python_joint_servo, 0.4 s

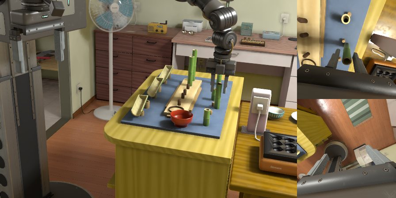R joints -37 138 39 118 -64 28 155, 453 -358 367, 0 0 -100, 0 -100 0, 110. L joints 89 37 -120 63 -62 13 46, 601 426 94, 0 0 -100, 96 28 0, 38. Torso joints 775. Base. Camera 1111 -947 629, -48 79 -38, 85 53 3
right.servo_j([-0.640, 2.406, 0.680, 2.061, -1.113, 0.484, 2.707])
right.gripper.move(0.110)
left.servo_j([1.553, 0.643, -2.096, 1.100, -1.077, 0.224, 0.799])
left.gripper.move(0.038)
torso.move(0.775)
base.move(0.000, 0.000, 0.000)

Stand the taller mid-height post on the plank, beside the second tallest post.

left.servo_j([1.554, 0.641, -2.096, 1.097, -1.079, 0.226, 0.798])
left.gripper.move(0.000)
